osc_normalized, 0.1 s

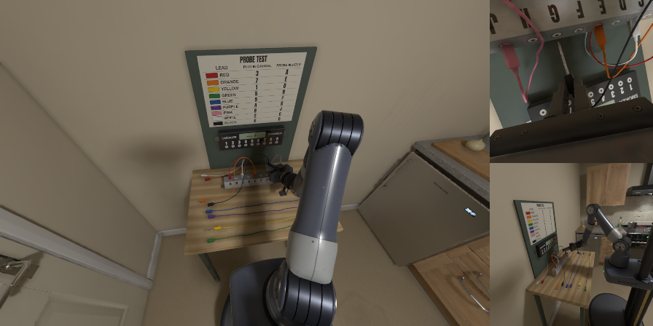R 587 -64 1000, 89 33 -31, -35 94 0, 12. Base. Head -8 45. Camera 22 142 1609, 70 -10 -71, -14 -99 0

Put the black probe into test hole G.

[-0.001, 0.000, -0.026, 0.000, 0.000, 0.000, 1.00, 0.000, 0.000, 0.000, 0.000, 0.000]
